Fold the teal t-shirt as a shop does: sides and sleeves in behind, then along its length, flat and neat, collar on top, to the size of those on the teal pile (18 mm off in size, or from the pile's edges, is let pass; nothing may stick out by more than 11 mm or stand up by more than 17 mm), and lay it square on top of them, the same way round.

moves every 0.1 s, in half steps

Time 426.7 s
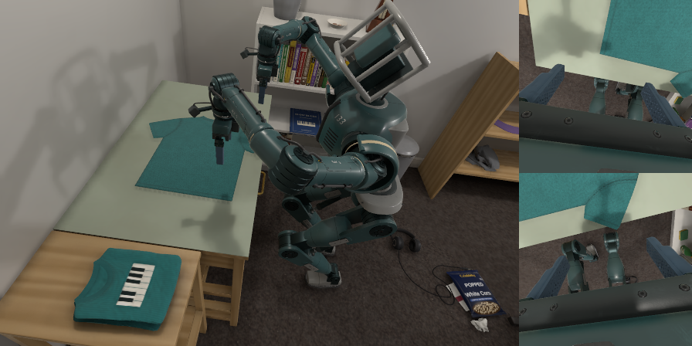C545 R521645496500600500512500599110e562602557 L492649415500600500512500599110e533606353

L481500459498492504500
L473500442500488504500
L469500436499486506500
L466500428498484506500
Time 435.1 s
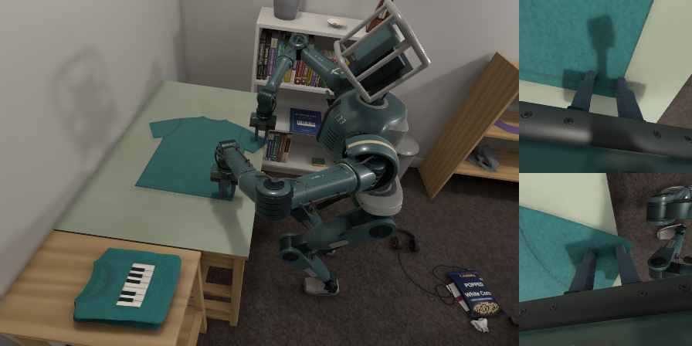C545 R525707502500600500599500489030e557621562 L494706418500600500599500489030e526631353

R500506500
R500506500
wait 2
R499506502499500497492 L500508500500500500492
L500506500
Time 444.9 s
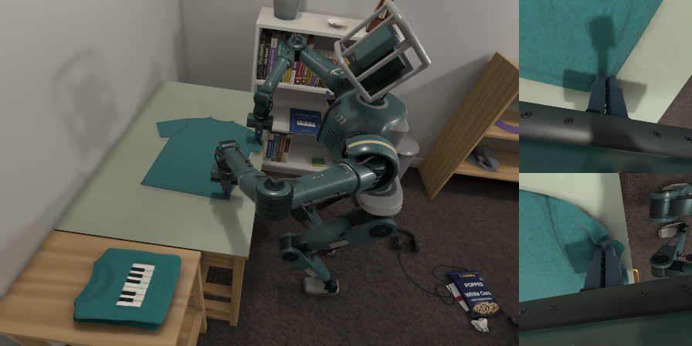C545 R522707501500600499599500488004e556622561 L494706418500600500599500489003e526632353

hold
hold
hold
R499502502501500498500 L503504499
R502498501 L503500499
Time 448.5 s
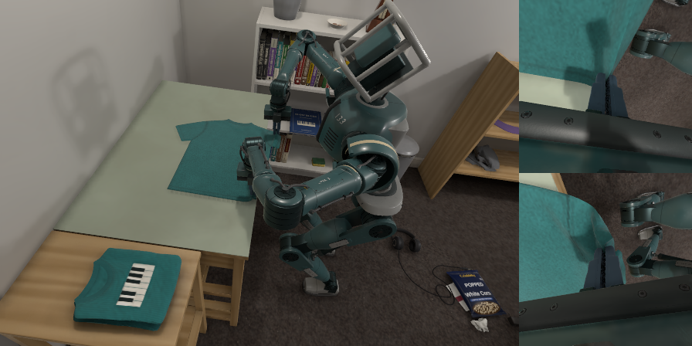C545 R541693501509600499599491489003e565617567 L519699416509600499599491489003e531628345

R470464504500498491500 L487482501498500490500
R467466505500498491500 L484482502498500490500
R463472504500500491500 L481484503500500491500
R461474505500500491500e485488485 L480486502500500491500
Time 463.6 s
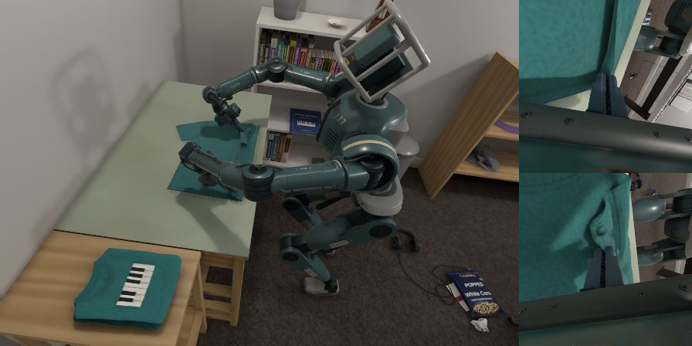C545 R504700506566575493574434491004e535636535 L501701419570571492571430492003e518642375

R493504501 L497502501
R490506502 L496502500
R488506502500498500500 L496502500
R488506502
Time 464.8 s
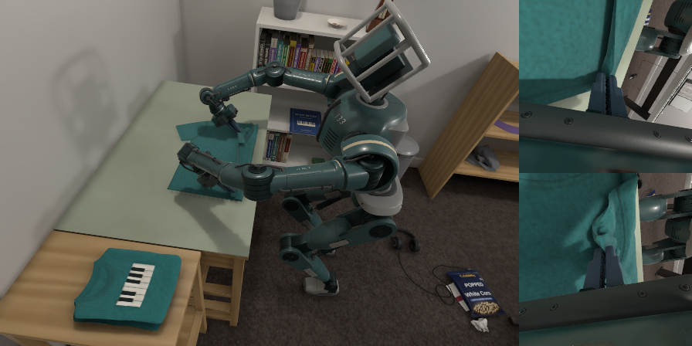C545 R501702507567574492574433492004e533639531 L500702419571570492570429492003e517643377

hold
hold
hold
hold
hold
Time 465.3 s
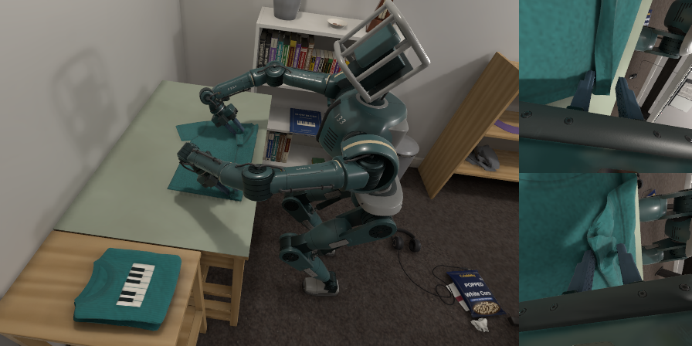C545 R501702507567574492574433492033e533639531 L500702419571570492570429492031e517643377

R497498501 L497500501
R495496502 L493496501499502502500
R491492500 L491492500500502504500
R491490500501500503500 L491490500500500504500e500484500
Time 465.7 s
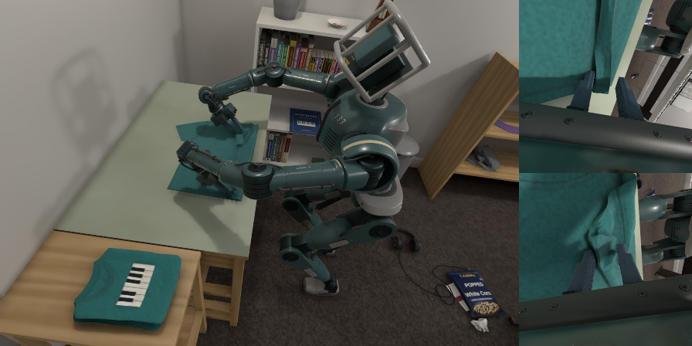C545 R500700507566574492574433492033e533639529 L499701419569572492571430491031e517642377

R488486502502500505500 L487488501499500506500
R485484504501500507500 L484484502500500509500
R483480504500500511500 L483480499502500512500
R481476503500500515500 L482478497502500516500
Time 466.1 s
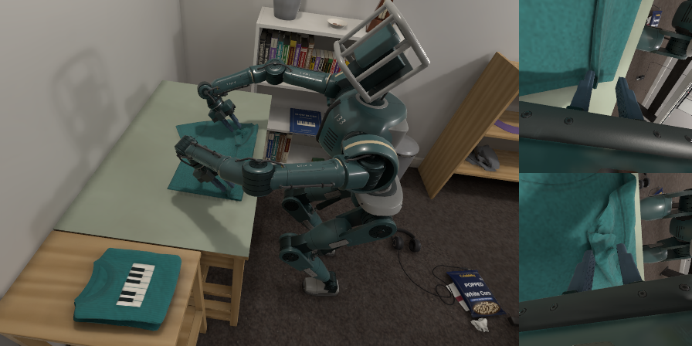C545 R496697508561579493578438491033e533636530 L496697419564577492576436491031e517639377

R480472507503500519500 L481474498503500519500
R479468508504500521500 L479472498502500520500
R480468507503502523500e514454523 L478470495501500522500
R480470507502502525500e515458526 L478470495501500522500
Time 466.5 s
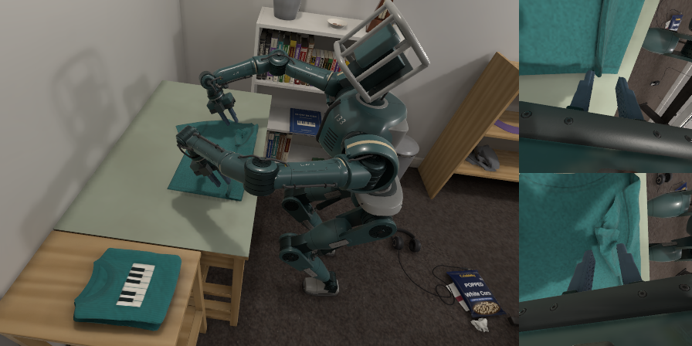C545 R492690509548588495587452490033e535628534 L491691418551586493585449490031e518633373

R481472505501500522500 L483472495503500519500
R485476504501500518500 L485478495504500517500
R489484504502500512500 L490488498502500512500
hold
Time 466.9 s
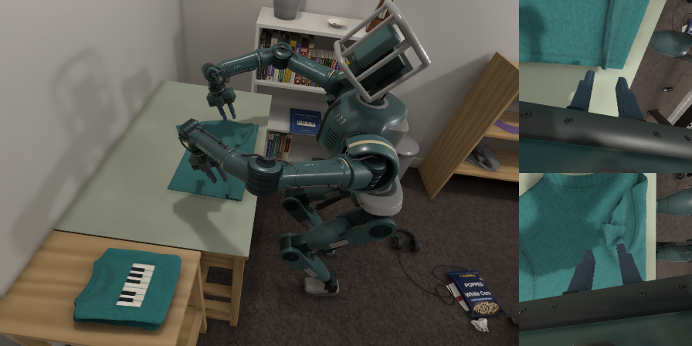C545 R489686510537593496592463489033e538623538 L489687418541591495590458490031e520628368

hold
hold
R508500497499492502516 L504502500501500503492
R518500495497484503500 L509506500502500505500
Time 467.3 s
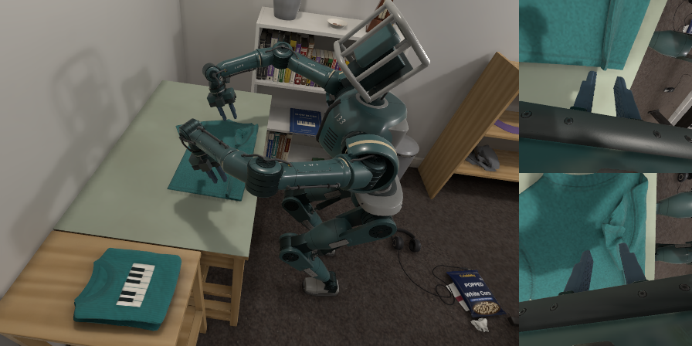C545 R490686510537593497593463493043e538622539 L489687418540591495591459489023e520628368

R522498494496480505500 L512506498500500509492
R522500494496478505500 L512508498500500509500
R523500492496474505500 L512508497502500512492
R524500491495472507500 L514510497502500512500e510490476
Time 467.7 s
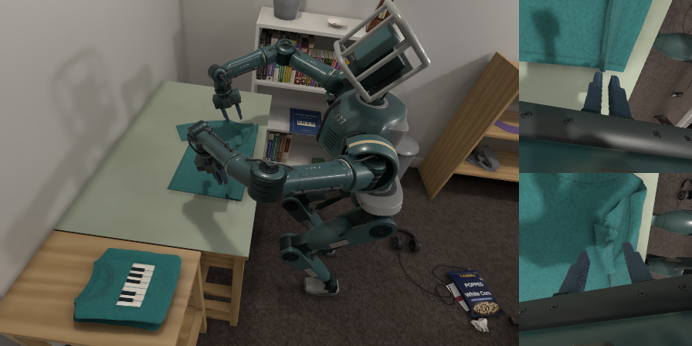C545 R495686508533594500594467511049e541621543 L492689417533594496594467489010e521628363

R526502490495472507500 L516510498502500512496
R527502492495470507500 L515510500502500512500
R525504491495468507500 L514512497501500513500
R525504491495466507500e513488514 L516512498503500514500
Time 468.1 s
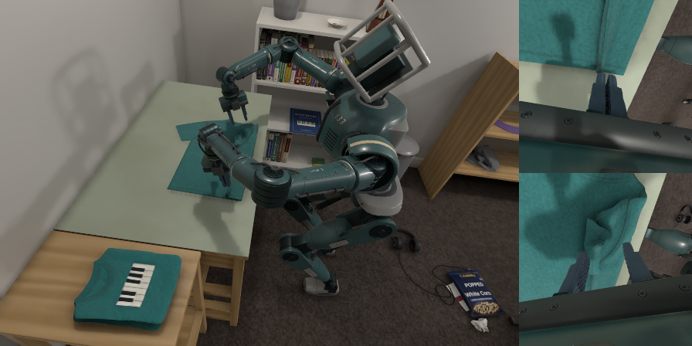C545 R501687506528596503590472533049e544619548 L495692417524597497596476489003e524626358

R524506491495466507500 L516512498503500514500
R524506491494464508500 L514512497501500513500
R521508492492464508500 L513514499501500513500
R521510492492464508500 L513514499503500514500
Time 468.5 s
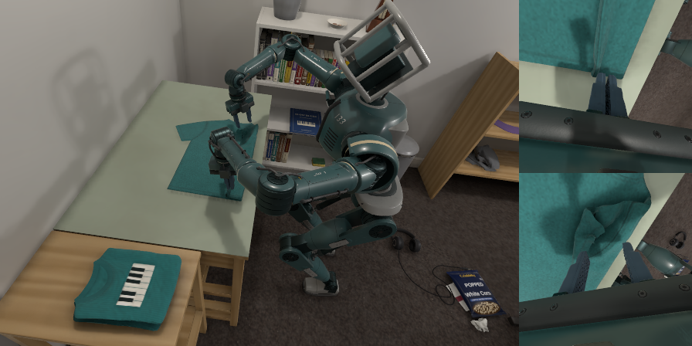C545 R505688504521598505579480557049e547618551 L498694417514599498598486489003e526626353

R519512491495464507500 L513516499503500512500
R518512493494462508500 L513516499502500512500
R517512492494464508500 L511516500500500511500
R514514493493464506500 L509514500500500509500
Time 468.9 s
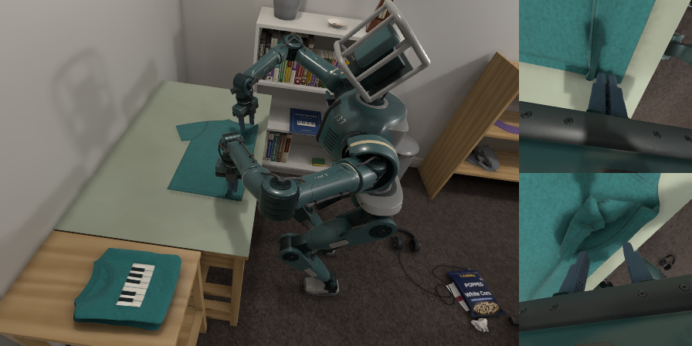C545 R509690503515599506564486575049e550619554 L501697416506600499599494489003e528627350

R512514492493464506500 L509514500501500507500
R511516494494466508500 L506514501501500507500
R509516495494468508500 L506512501501500507500
R507516494495468507500e509502510 L504510500
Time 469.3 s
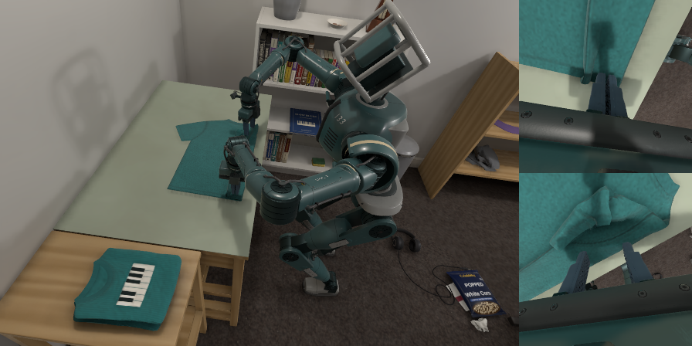C545 R511694501507600504541493591049e552622557 L502700416500600500599500489003e529628348

R504514495495470507500 L503510499501500503500
R503514497495472507500 L500510500
R503516497496476505500 L500508500
R502514496496478505500 L500508500
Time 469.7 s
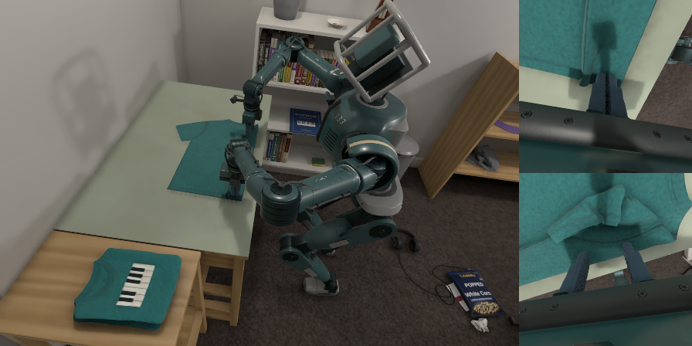C545 R512697500502600502522498598049e553623559 L502702416499600501599501489003e529629348

R502514496497478503500 L500506500
R501514498497482503500 L499506502498500499500
R501520498498490504500 L497506501
R503526499 Le498494504
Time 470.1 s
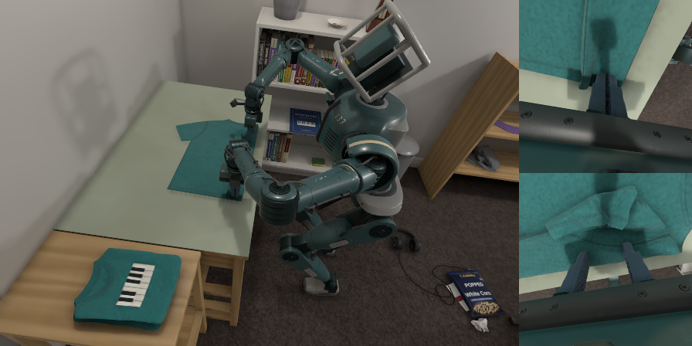C545 R512701500500600500511500599049e553625560 L502704417500600500599500489003e529629348

R503526499500500500500 L498504499501500498500
R502520501
R497512501 L500502500
hold
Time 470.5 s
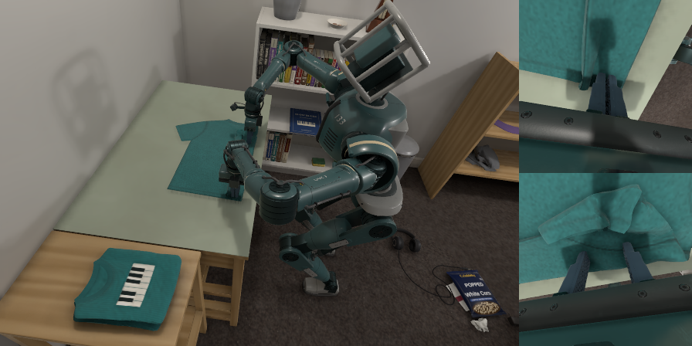C545 R512705500500600500511500599049e553627559 L502704416500600500599500489003e528629349

R500500500
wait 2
R494500499 L496500500
R487500501 L491500500
R480500502 L486500503
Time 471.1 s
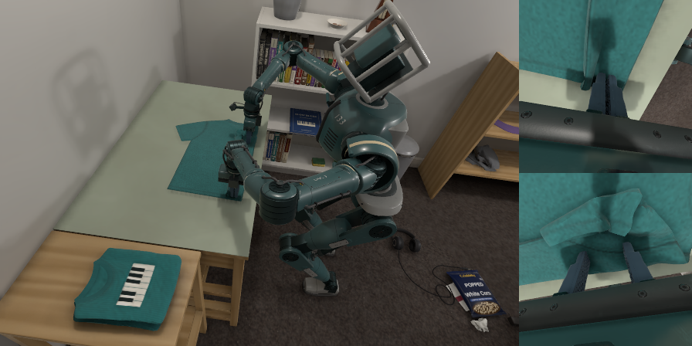C545 R511705500500600500511500599049e552627559 L501704416500600500599500489003e528629349

R477498503 L483500504
R475498502 L481500503
R473500501e490496489 L480502500
R472500503e490496489 L480502500
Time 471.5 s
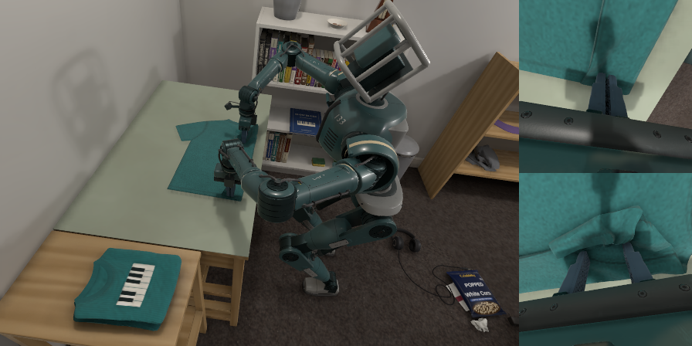C545 R506704501500600500511500599049e550627557 L497704417500600500599500489003e527629351

R474498504e491496490 L482500501
R480500502 L486500503
R482500501 L488500502499500502500
R488500502 L491500500
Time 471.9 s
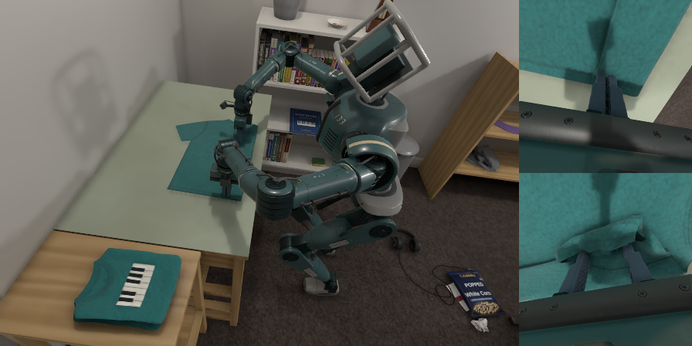C545 R501704501500600500511500599049e549627555 L494704417500600500599500489003e526630352

hold
hold
hold
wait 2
R493500501
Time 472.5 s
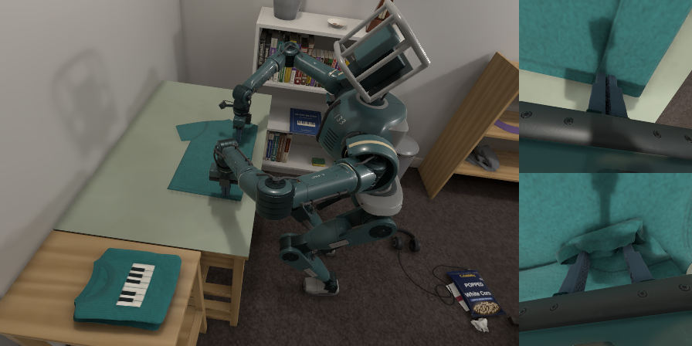C545 R501704501500600500511500599049e549627555 L493704417500600500599500489003e526630352

R487500501
R480500500
R477500503
R474500504
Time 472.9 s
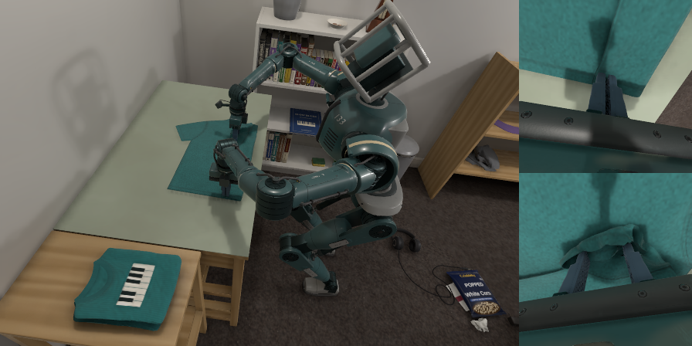C545 R496704502500600500511500599049e547628553 L493704417500600500599500489003e526630352

R472500503
R472500503
R472500503
R472500503
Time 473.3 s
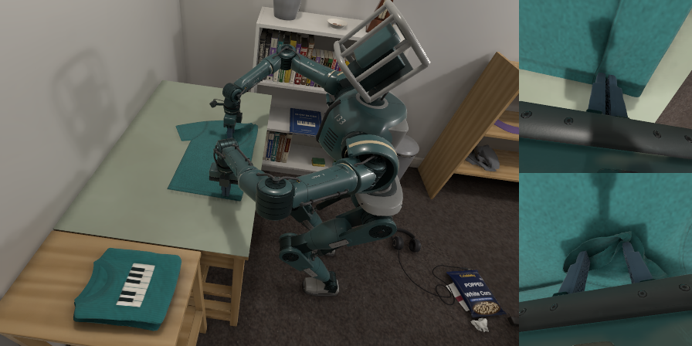C545 R490704503500600500511500599049e545629551 L493704417500600500599500489003e526630352

R475500502
R480500502
R484500502
R491500500
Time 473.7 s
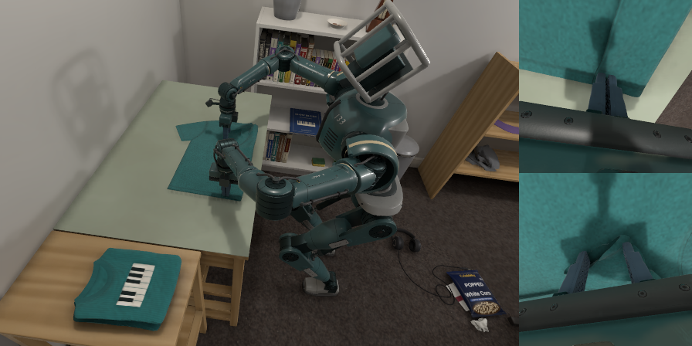C545 R486704503500600500511500599049e543629548 L493704417500600500599500489003e526630352

R496500500
hold
hold
R493500501 L496500500
R484500502500502500500 L490498502
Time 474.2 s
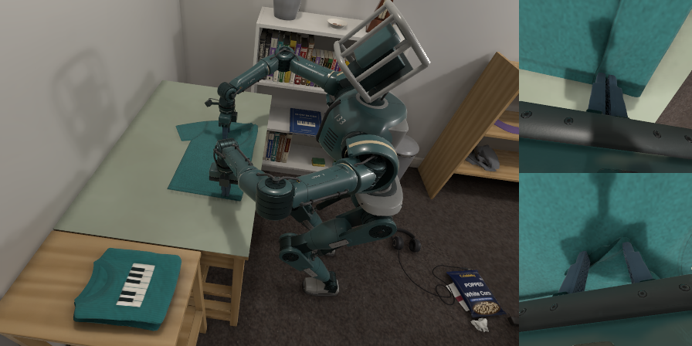C545 R485704503500600500511500599049e543630548 L493704417500600500599500489003e526630352

R480502500 L488498503
R480502500 L487498501
R480502500500498500500 L487498501
R480502500 L486496503
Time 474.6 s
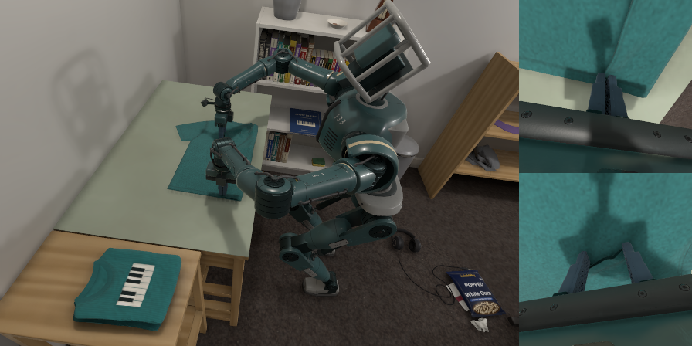C545 R481705503500600500512500599049e541631545 L491704418500600500599500489003e525630354

R483502499500498500500 L485494504
R483500499500496500500 L485492504
R484498502 L483490504
R483494504500502500500 L481488503
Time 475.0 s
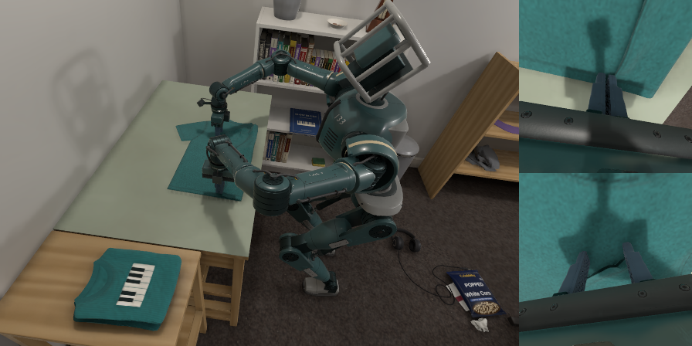C545 R478705503500600500510500600049e539632542 L488703419500600500599500489003e525630356

R482488505500508500500 L481484505
R482482507500512500500 L481482505
R481476509500518500500 L480480507
R482470512500522500500 L478478506
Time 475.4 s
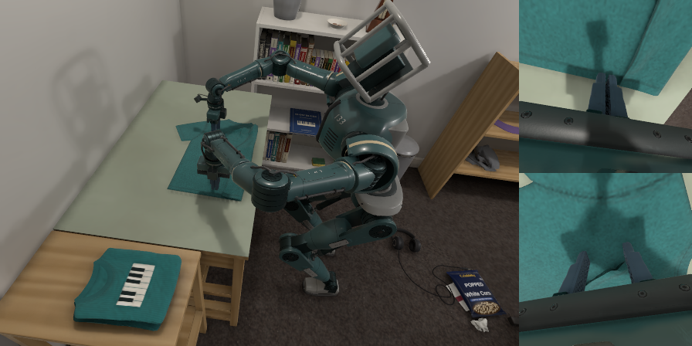C545 R474702505500600500516500599049e538631540 L483699419500600500599500489003e523629358

R480466515499526502500 L477478508
R482464516500528500500 L480478507e495484515
R490476509500518500500 L488486503e498486510
R497492503 Le498496504
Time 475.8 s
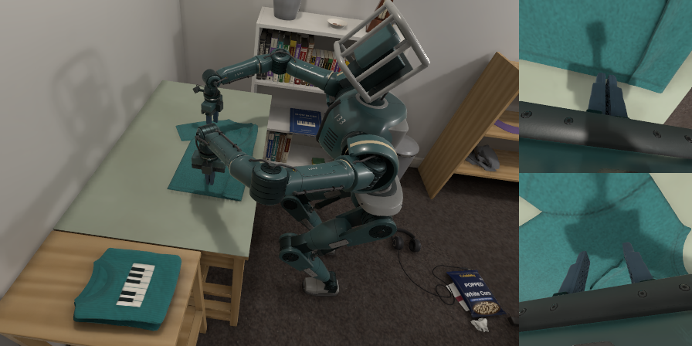C545 R470694508500600500535500594049e538628539 L479694421500600500599500489003e523626361

L500500500
R500502500500500500500
B501500500
R500500500 B509500500
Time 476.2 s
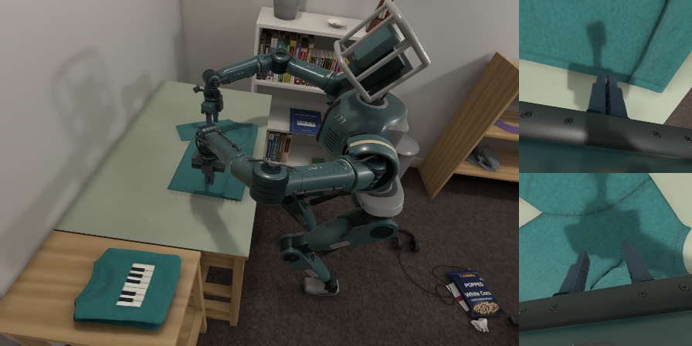C545 R470695508500600500535500594049e537628539 L479694421500600500599500489003e522626361

B524500500
L497504501499500497500 B539500500
L497504501 B550500500
B553500500
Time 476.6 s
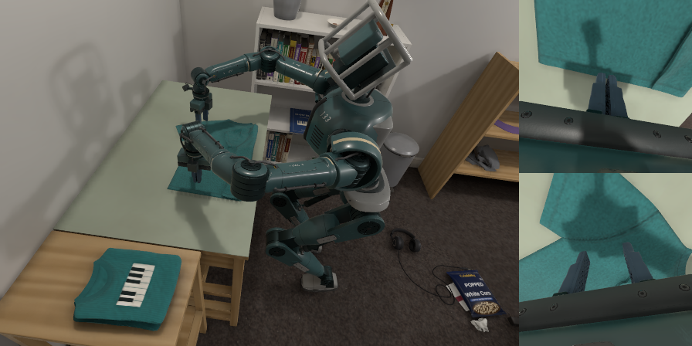C545 R456694509500600500535500594049e523628541 L464695423501600500599499489003e508627363

B550500500
B540500500
B526500500
hold
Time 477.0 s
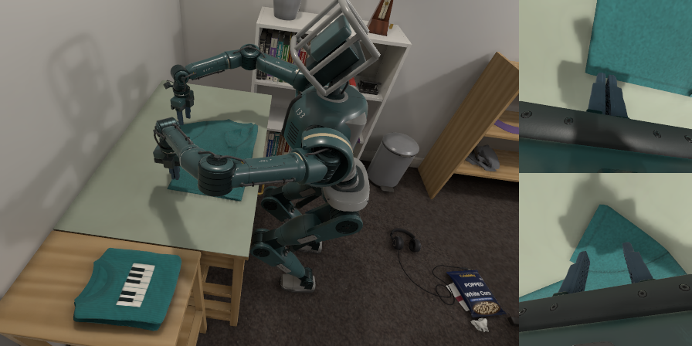C545 R437695511500600500535500594049e505628542 L446695425501600500599499489003e490626365

hold
hold
hold
hold
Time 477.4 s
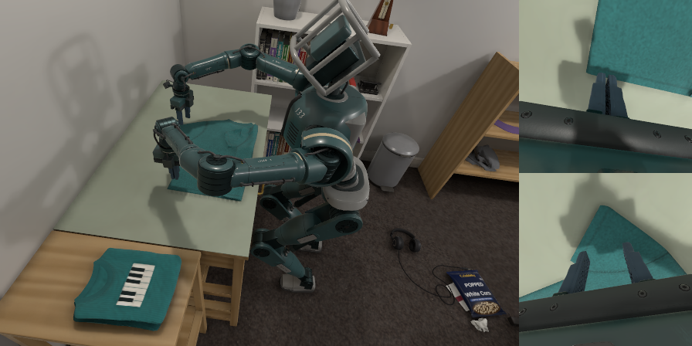C545 R438694511500600500535500594049e506628542 L447694425501600500599499489003e490626365

hold
R515502500500506500492 L500504500500500500528
R532502503500510500500 L497508501
R544502504500514500492 L497510503
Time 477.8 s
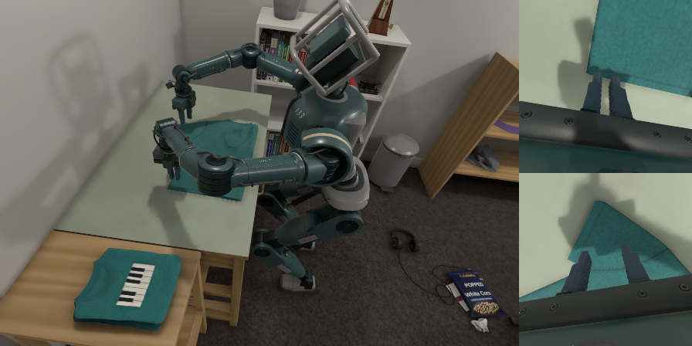C545 R441695512500600500539500592041e507628546 L447695425501600500599499489016e490627365

R549504504500518500492 L497510503
R555504504500520500500 L497512503
R559504506500520500492 L497512503
R563504505500522500500 L498512504
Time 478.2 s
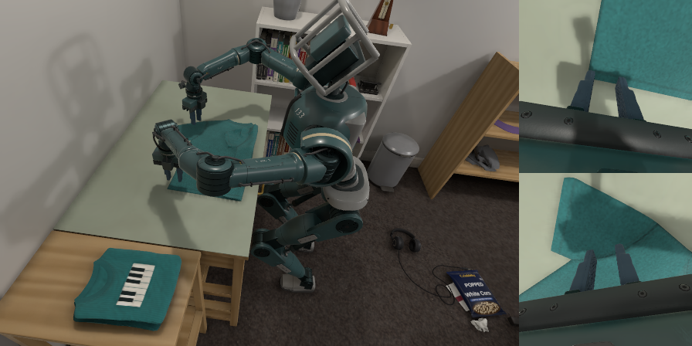C545 R453696512499600500551500586025e513626554 L446698425501600500599499489031e490628366

R567506505501522498492 L498514504
R569506506499524497500 L497514503
R572506505498524499493e537490536 L497512503
R572506505500526500500 L497508503501500503500
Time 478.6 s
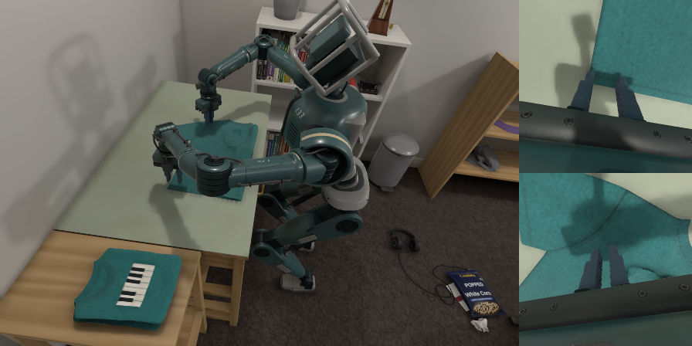C545 R467697513500600500565500576009e521624563 L445701426501600500599499489031e489630367

R574506506500526500500 L497506501
R573506508501526498500 L500504500
R571506507501524498500 L500502500
R570506504501524498500
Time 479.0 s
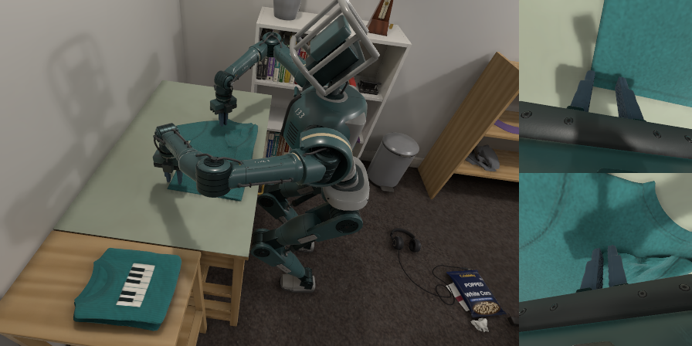C545 R483698515500600500578500562009e530624570 L445701426500600500599500489031e489630367

R567506505500524500503
R565506506500522500503
R561504505498520499495
R558504503499520497500e533500519
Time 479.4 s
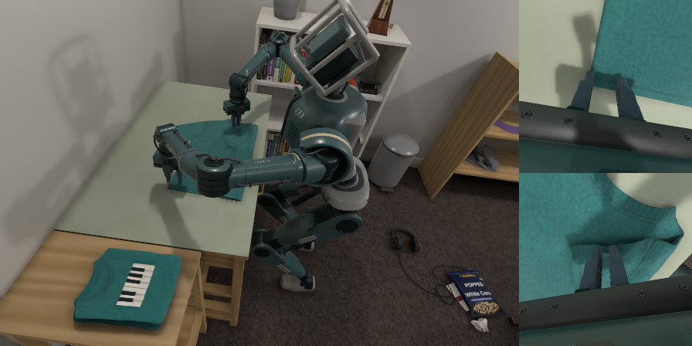C545 R497699516499600500587501548008e539626576 L445702426500600500599500489031e489630367

R550504504501518498500
R544504504500514500500
R538506503500512500500
R525516502501508498500
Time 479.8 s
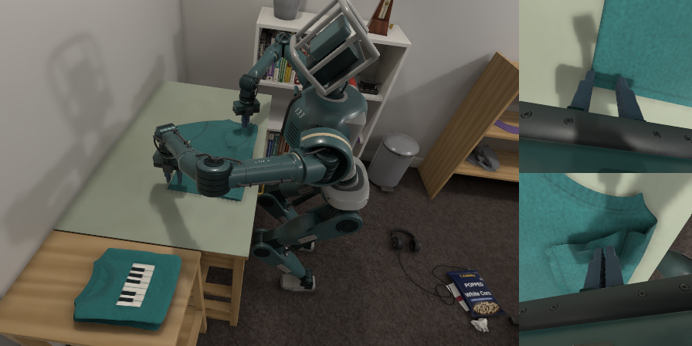C545 R507700516500600500593500538004e545627579 L445701426500600500599500489031e489630367

R510524502
R500524500500500500500
R496518498
R489510495
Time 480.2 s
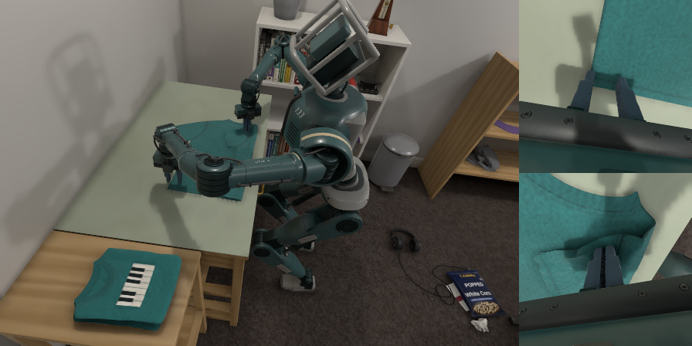C545 R508705516500600500593500537004e544628579 L445701426500600500599500489031e489630367

R481504494
R478500490
R474500489
R472500488
